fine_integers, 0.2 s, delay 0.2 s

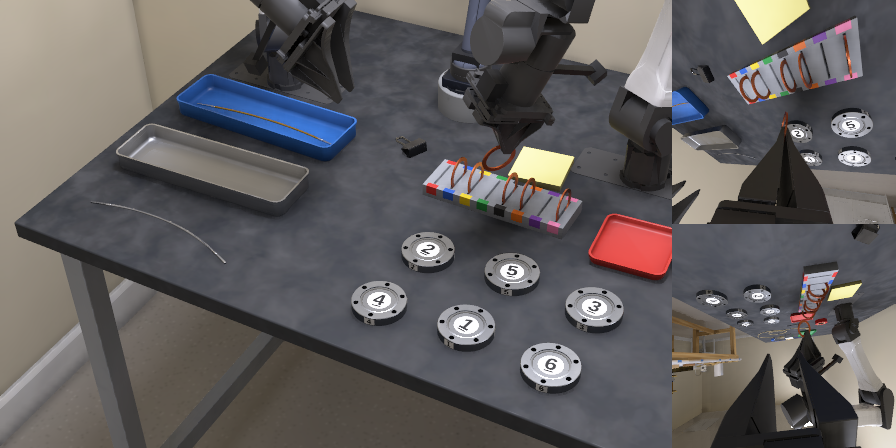R 291 -55 180, 0 82 -58, -100 -4 -5, 30. L 233 163 120, 15 -38 -91, 61 76 -21, 1. Camera 1346 611 957, -65 -42 -63, -51 86 -5
29084,-5485,17986,-16890,15894,8269,3031,23330,16341,12020,8867,26966,-4597,130

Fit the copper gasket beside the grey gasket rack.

29096,-5482,17990,-16887,15896,8268,3031,21894,18260,12307,5853,28552,-2866,0
